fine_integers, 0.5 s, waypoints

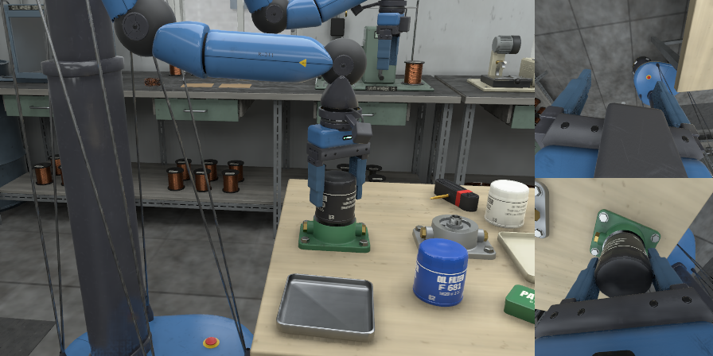R 499 -77 87, 0 0 -100, -65 -76 0, 69. L 464 457 254, 0 0 -100, 0 -100 0, 94. Base. Camera 717 -828 398, -40 85 -34, 91 42 0
49949,-7694,8719,-29482,10821,-10,6858,46432,45669,25385,-31415,-1,26,9400,0,0,0

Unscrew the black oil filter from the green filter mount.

49932,-7598,9185,-31371,-1538,4,4843,46362,45699,25391,-31417,-1,4,9400,-14,1,-2
